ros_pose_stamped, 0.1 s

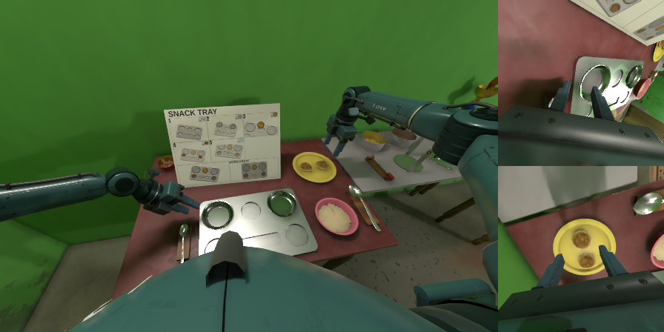R 597 -392 115, 1 1 -100, -100 -4 -1, 66. L 404 155 66, 8 -55 -83, -1 -83 55, 39. Base. Camera 109 -8 550, 69 -7 -72, -10 -100 0
right_pose: {position: {x: 0.5968, y: -0.3924, z: 0.1150}, orientation: {x: -0.723, y: 0.691, z: -0.003, w: 0.007}}
right_gripper: {position: 0.0657}
left_pose: {position: {x: 0.4036, y: 0.1552, z: 0.0656}, orientation: {x: 0.956, y: 0.007, z: 0.041, w: 0.289}}
left_gripper: {position: 0.0388}
base: {forward: 0.0000, left: 0.0000, turn_left: 0.000}

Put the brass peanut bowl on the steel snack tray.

right_pose: {position: {x: 0.5969, y: -0.3923, z: 0.1149}, orientation: {x: -0.723, y: 0.691, z: -0.003, w: 0.007}}
left_pose: {position: {x: 0.4299, y: 0.1801, z: 0.0750}, orientation: {x: 0.964, y: -0.053, z: 0.068, w: 0.253}}
left_gripper: {position: 0.0788}
